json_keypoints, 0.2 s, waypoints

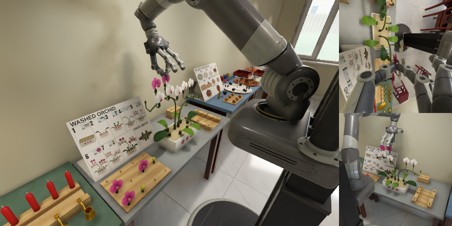R 563 26 431, -43 -1 -90, -90 -2 43, 0, tips 0 -12 175, 30 95 176, 0 10 178, -30 95 176. Base. Camera 24 621 642, 56 -67 -48, -76 -65 3
{"arm": {"points": [614.8, 26.6, 539.2, 571.6, 25.9, 426.8, 553.6, 25.5, 435.5], "thumb": [0.0, -11.6, 174.9], "index": [30.3, 95.1, 175.7], "middle": [0.0, 9.7, 177.8], "ring": [-30.3, 94.9, 176.4]}, "base": [0.0, 0.0, 0.000]}

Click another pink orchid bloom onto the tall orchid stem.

{"arm": {"points": [613.0, 28.5, 534.2, 570.0, 27.9, 421.7, 551.9, 27.5, 430.4], "thumb": [0.0, 10.3, 164.0], "index": [30.3, 94.9, 175.8], "middle": [0.0, -25.8, 156.3]}}
